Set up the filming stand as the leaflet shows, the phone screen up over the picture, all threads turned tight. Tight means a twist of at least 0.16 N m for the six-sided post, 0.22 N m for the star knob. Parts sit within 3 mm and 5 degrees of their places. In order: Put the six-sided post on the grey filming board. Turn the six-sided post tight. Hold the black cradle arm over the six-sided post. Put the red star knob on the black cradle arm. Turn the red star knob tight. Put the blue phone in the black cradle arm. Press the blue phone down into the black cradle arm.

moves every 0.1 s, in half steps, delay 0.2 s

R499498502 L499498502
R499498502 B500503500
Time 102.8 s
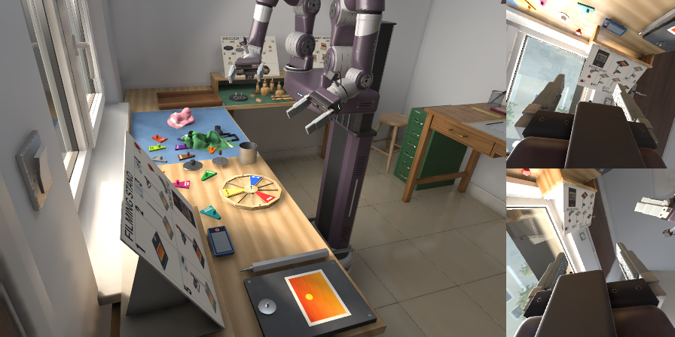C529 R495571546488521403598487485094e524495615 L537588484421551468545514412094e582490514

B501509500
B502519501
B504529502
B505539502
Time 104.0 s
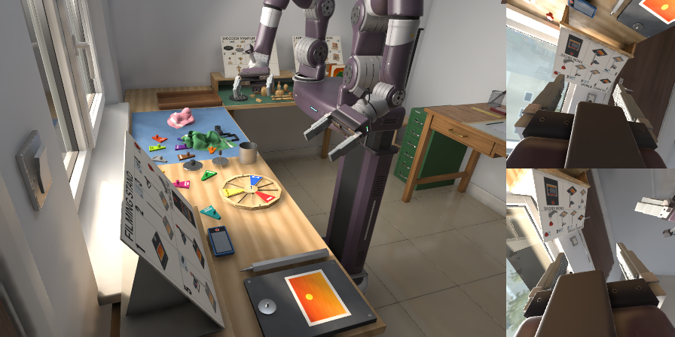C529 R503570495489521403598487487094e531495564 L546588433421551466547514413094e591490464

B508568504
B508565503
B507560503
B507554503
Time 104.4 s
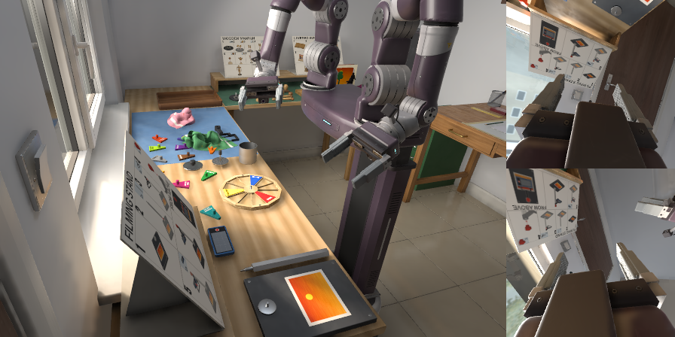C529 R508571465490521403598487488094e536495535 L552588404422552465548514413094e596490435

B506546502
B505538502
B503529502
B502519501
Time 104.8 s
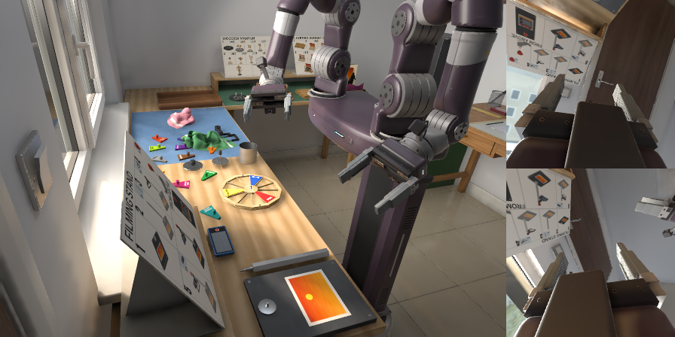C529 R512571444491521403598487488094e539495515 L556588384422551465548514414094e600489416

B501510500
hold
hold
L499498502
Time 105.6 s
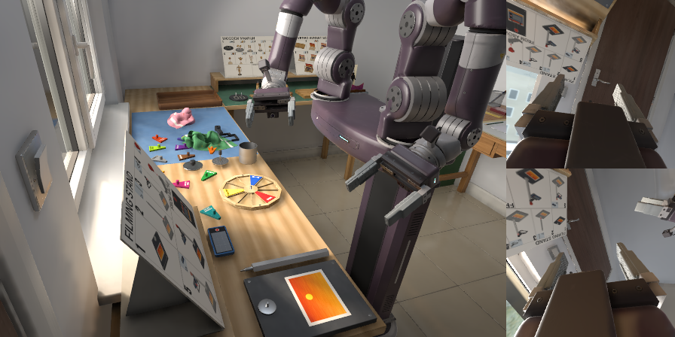C529 R513570439491521403599487488094e540495510 L557588379422551465548514414094e601490410

hold
R498502499500506492500 L497498503508492502500
R497508495499514481500 L493500502517482507500
R497518489499528460500 L486502504533466514500
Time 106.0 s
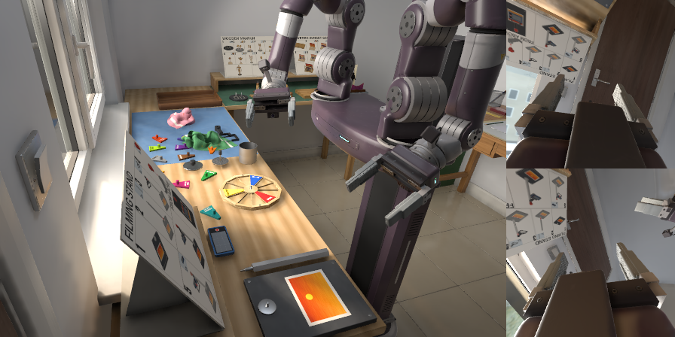C529 R513571439491521403598487488094e540495510 L557588379422552464549514414094e601490410

R496528486498544443460 L480504504550448521460
R496536484494556429460 L475504507560436528460
R500542487489562426460 L473504507563428533464
R503546490487560425477 L471504506562424537500
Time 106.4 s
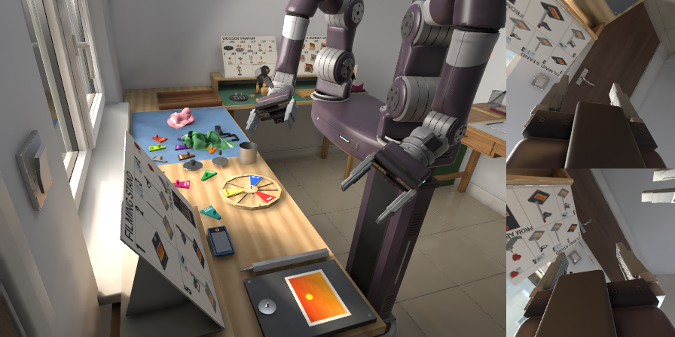C529 R512576436473526408579451463062e543495504 L553589379429555456570547446054e595488412

R504544493488556430500 L473504507557424540500
R508546494491552424500 L473504507556426542500
R512550493495550417500 L473504507560426543500
R516550494498546416500 L472506509565430540500
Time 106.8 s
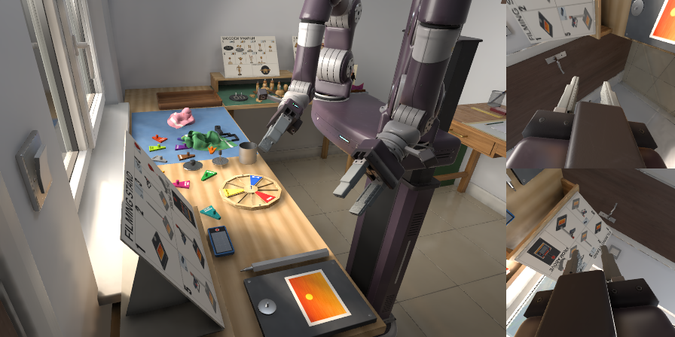C529 R512584434456537418531421447039e547497497 L548590380439558446567574505044e587487414

R518548497502544417500 L471508508570432537500
R521550500504548418500 L471510508574432532500
R521550500507556421500 L472510509575432528500
R521550500510562424500 L475508507570432525500
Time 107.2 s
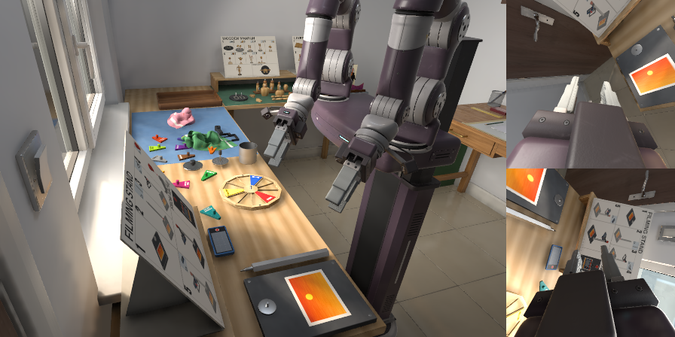C529 R516596432462565434455425451039e550494492 L542592381452571449521566572044e580483421

R521548500513566429500 L476508503563432521500
R517546499517570436500 L477508500560426516500
R515542498518566447500 L478508496557424513500
R513530498513550462500 L484506497541440508500
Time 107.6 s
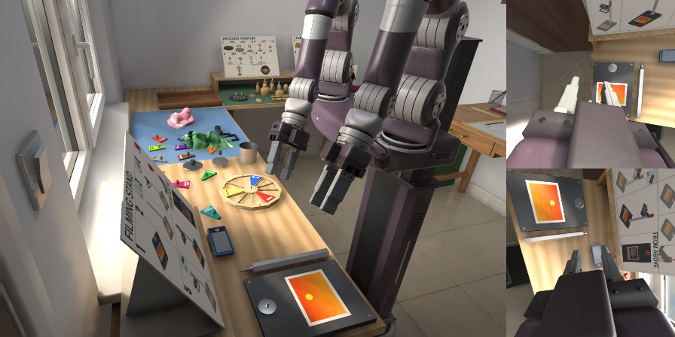C529 R520606432474585453412459475039e549495488 L537594381461584462476531592044e579481421

R509518498508532479500 L492502498524462505500
R504510499505522489500 L496500499514474502500
R504508499504520493500 L500500500512476501500
R504506499504516495500 L498500499512478501500
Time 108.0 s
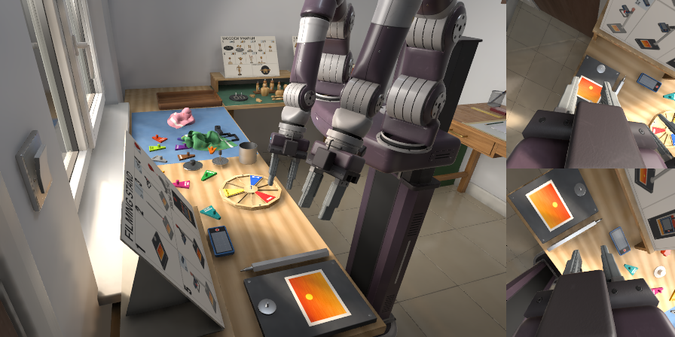C529 R521612431483593468401484504039e545496478 L534595380470591471440505580044e576481419

L496500499512478501500
L497498497513476500500
R500496500500500500500 L500500500511480499500
L499500502504488499500
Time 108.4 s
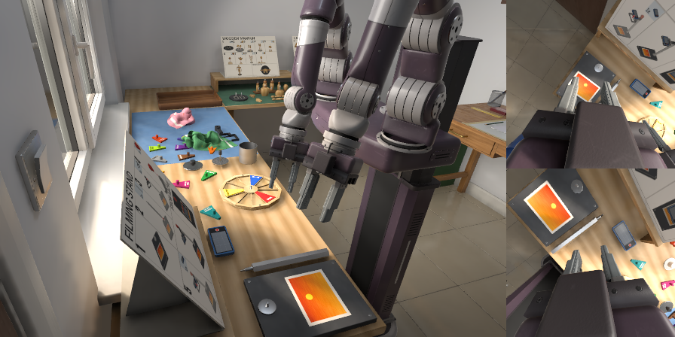C529 R522613431484594471402487513039e544496475 L534596379474593476426497567044e573480415

R501498502
hold
hold
hold
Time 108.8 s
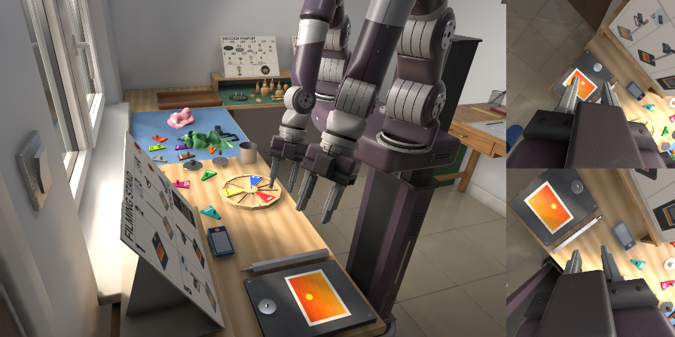C529 R522613431484594471402487513039e544496475 L534596379475594477423495563044e572480414

hold
hold
R501496504
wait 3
L501498502500500500500
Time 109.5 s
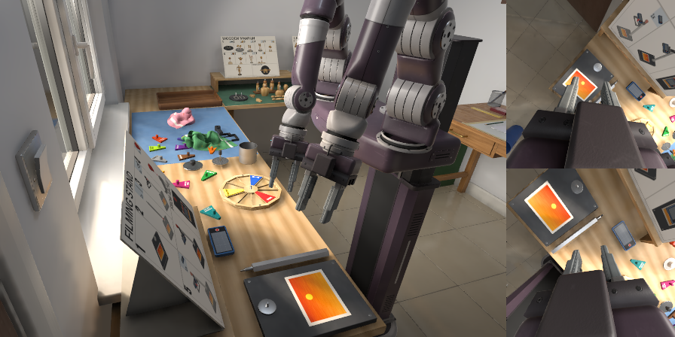C529 R522613431484594471402487513039e544496475 L534596379475594477423495564044e571480414

R502500499500502500500
R504504493499504498500
R508510488498508493500
R510514480497512491500
R514520475497514489500
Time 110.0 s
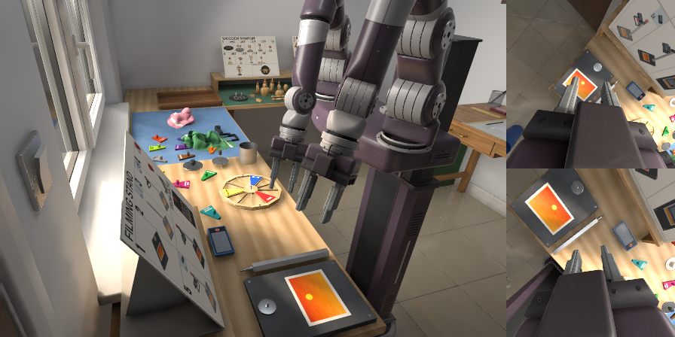C529 R523614429485595471402489516039e544497474 L534596379475594477423495564044e571480414

R515526471498518487500
R517532470498520485500
R519536470500524485500e501542475
R518540474505528485500e504548478
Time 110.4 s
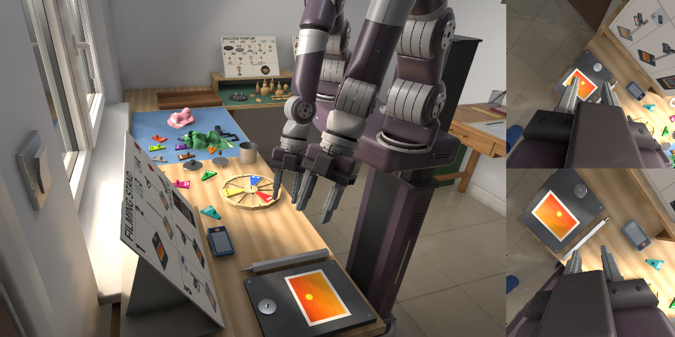C529 R525619424489595471404497526039e543501470 L534596379475594477423495564044e571480414

R518546476506532485500e508554479
R516550482510534488500e511560484
R512552487511536493500e510556474
R508554494509538497500e519570499
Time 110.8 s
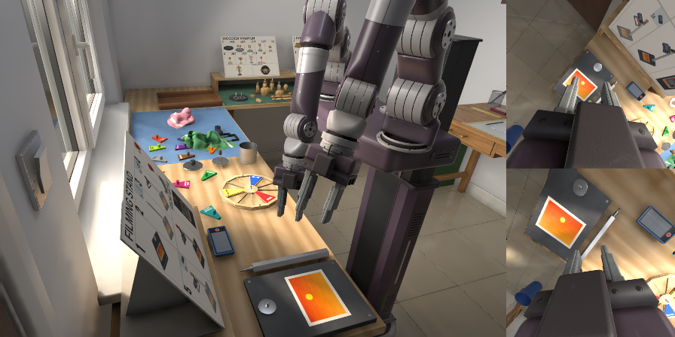C529 R529631418495597476413507548039e543513461 L534596379475594477423495564044e571480414

R504554501508540500500e521572506
R500554506507542504500e520570504
R497554510507542506500e517564499
R491548508503540509500e516558501
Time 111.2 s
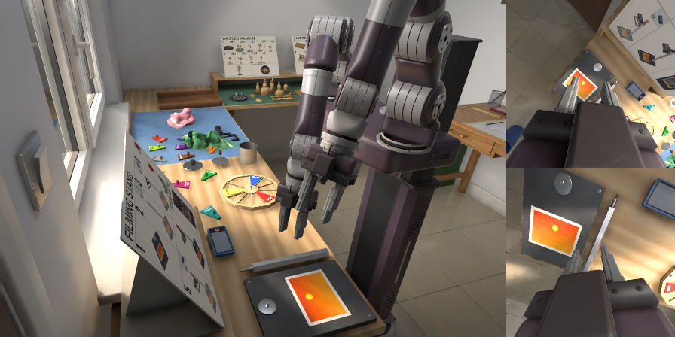C529 R530642417490598485430504571039e547527461 L534596379475594477423495564044e572480414

R487542509500536513500e515552505
R487534509498534514500e517548507
R487528509495532515500
R488522507494526515500
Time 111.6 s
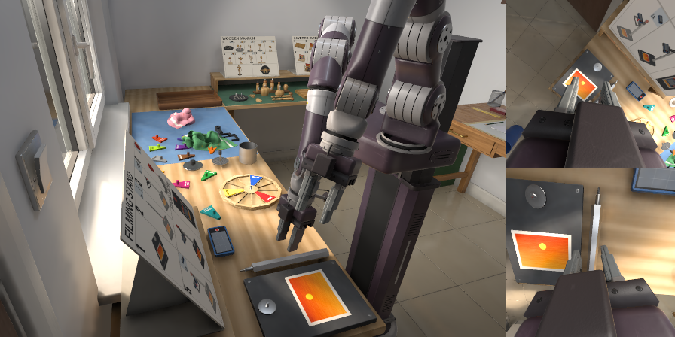C529 R527651418479597490451498587039e550538461 L534596379475594477423495564044e571480414

R490518505492522512500
R493512504493518508500
R493508504494512507500
R497504503496506505500
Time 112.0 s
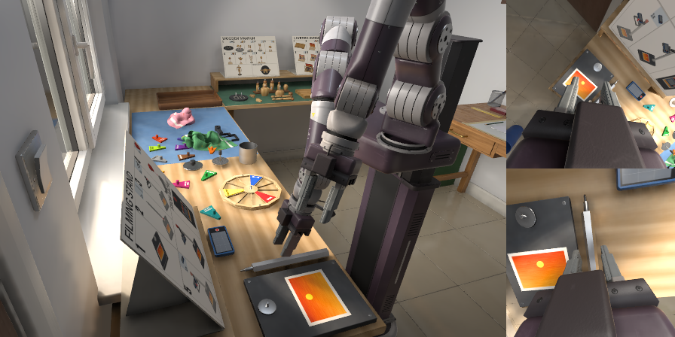C529 R525655419470595490465499594039e552543463 L534596379475594477423495564044e571480414

R499500502
hold
hold
R499502502
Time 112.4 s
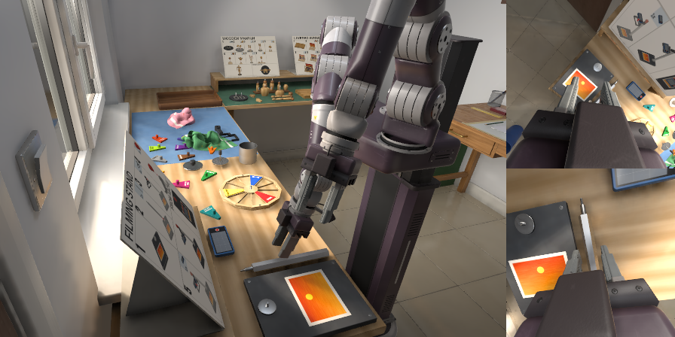C529 R524656419467594490469500595039e553545464 L534596379475594477423495564044e571480414

R500508500500502500500
R496518499
R495524496498504499500
R492528498
R492530498
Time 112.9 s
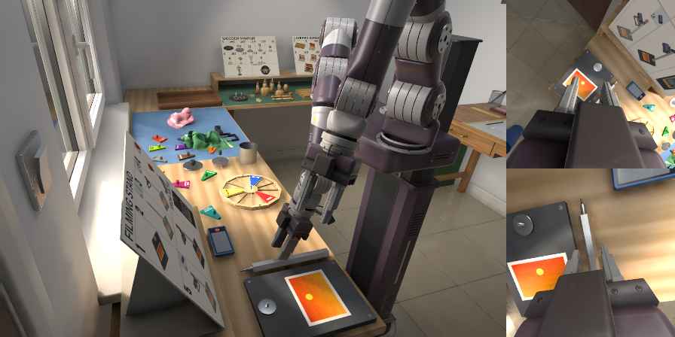C529 R524658418467594490470500595039e553547463 L534596379475594477423495564044e571480414

R490532499500500500500
R490530499
R494520500
R496512499
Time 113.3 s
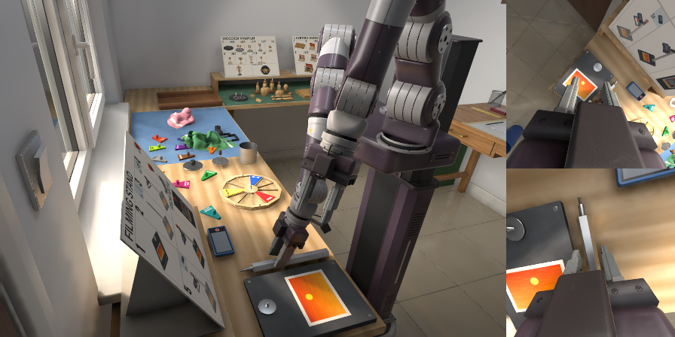C529 R521666417468594490471500596039e551556462 L534596379475594477423495564044e571480414

hold
hold
R501498502
R501498502500500500461
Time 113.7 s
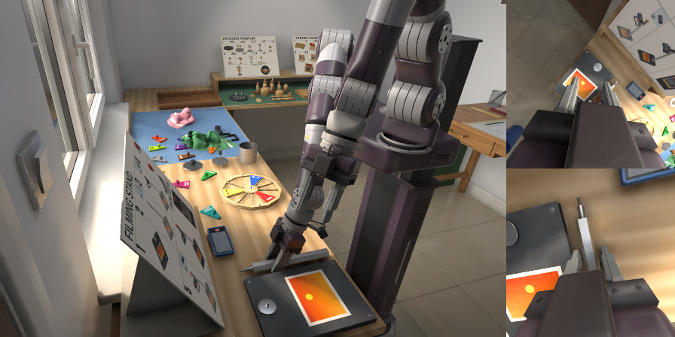C529 R520668417467594490471500596039e550558462 L534596379475594477423495564044e571480414

hold
hold
hold
hold
hold
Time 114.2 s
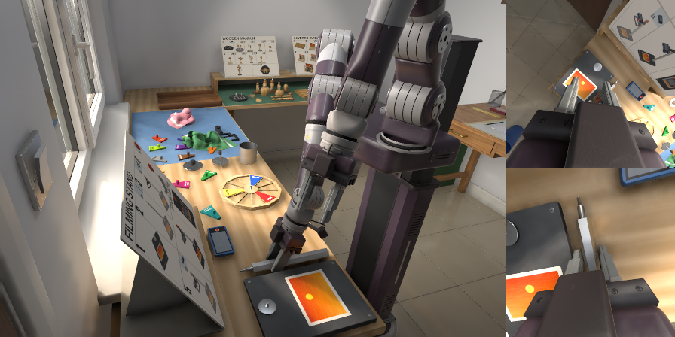C529 R520668417468594490471500596027e550558462 L534596379475594477423495564044e571480414

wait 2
R501496502 L500498500504492501500
R501492502 L499498498508484502500
R500486500 L499498496511474499500
R501472498 L498496487520452497500e489506488
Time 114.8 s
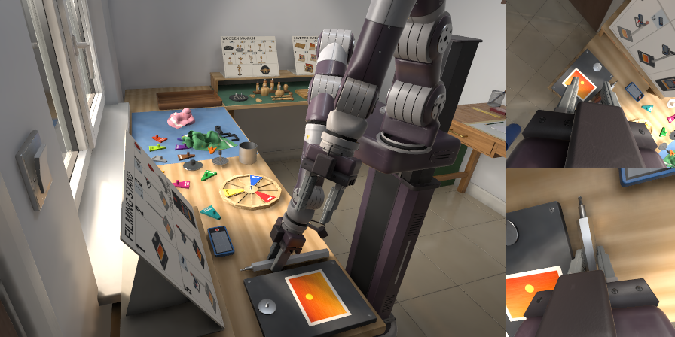C529 R520668417467594490471500596027e550558462 L533596378475594478420493559044e571480413

R502462494499496496500 L494494477529428494500e493516488
R504458487499490489500 L500494466531404493500
R500448465496484484500 L496488463528398498500
R495454446494476479500 L489496467521400508500
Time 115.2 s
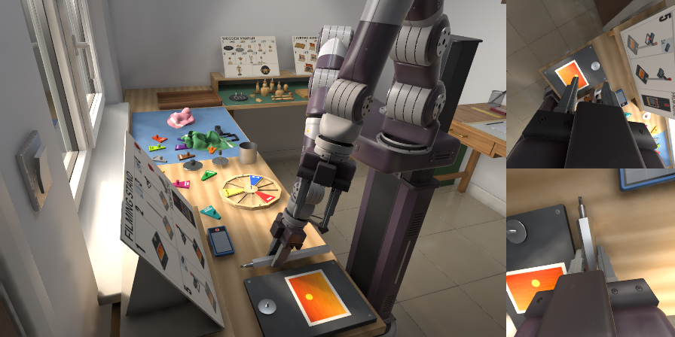C529 R521662415470595488468502595026e549551462 L533596374486598486402489515044e569482410

R488456428488472478500 L487496465512400516500
R480452421479472487500 L487494465504404520500
R475442422470476497500 L487492465502408521500
R472430431464480510500 L487492465503406526500
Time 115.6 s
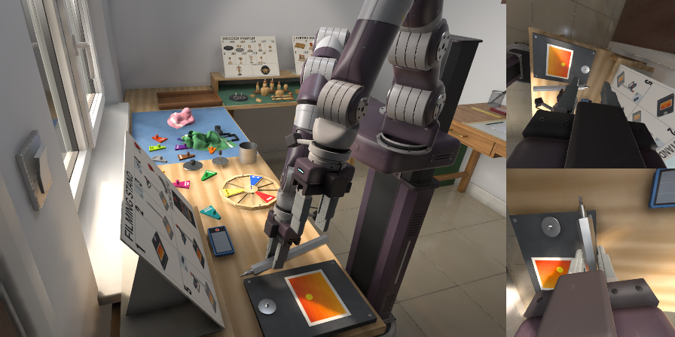C529 R519654404485597480454511588026e544546458 L530596367488599488413483453044e567484407

R471424441461486520500 L488492463504404528500
R472420446455488524500 L488494463505406531500
R474416448452488528500e500468513 L487494465506416529500e497504491
R477420458454488530500 L492494477504440522500
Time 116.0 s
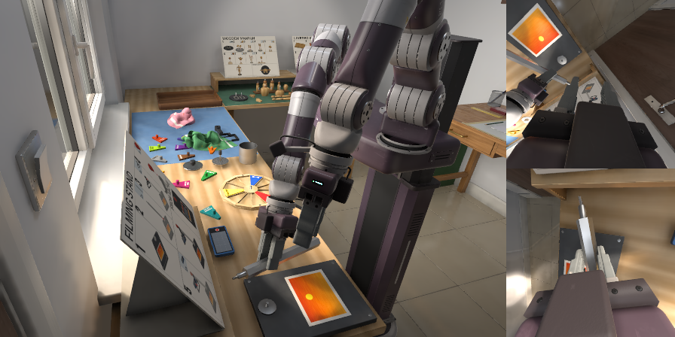C529 R512638388479584449440530574026e542538461 L527595358480596478475474407044e568485404

R481424465455488533500 L495496488502462513500
R486428471452488536500 L499496496500482506500
R488428476449488539500
R494436479447484537500
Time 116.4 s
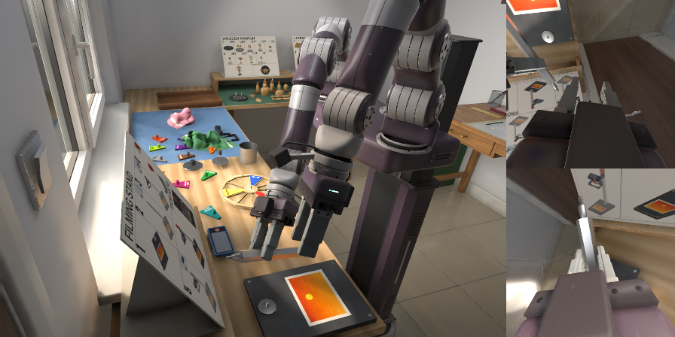C529 R508623380468555423426536556026e542536463 L526595354478594474509475403044e567486403

R499448481450478535500
R506462485449474537500
R513474491446470540500
R520488504448470541500
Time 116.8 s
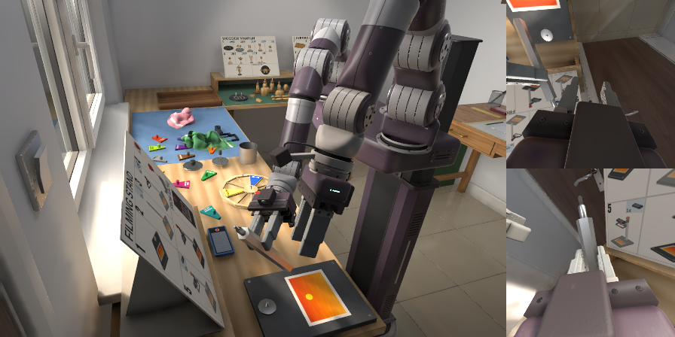C529 R507612375471514405410530532026e539546464 L526594354477594474509475404044e567486403

R523502513455472539500
R525514520463478535500
R525522522469484528500
R518522518480490519500
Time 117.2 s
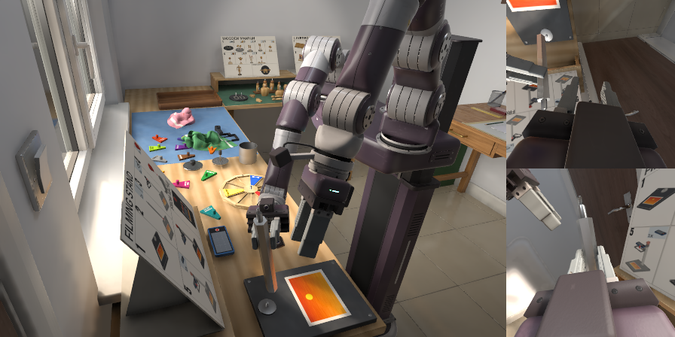C529 R512612376492476403401510506026e535569467 L525594354477594473509475404044e567486403

R511518512488494511500
R506510508
R503506505
hold
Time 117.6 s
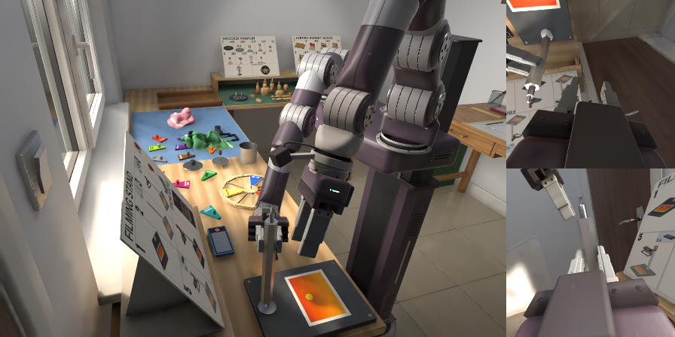C529 R514616379499466406400501500026e535581469 L526594354477594474509475404044e567486403

hold
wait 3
L503496505
R501494502 L502496507
L503496505
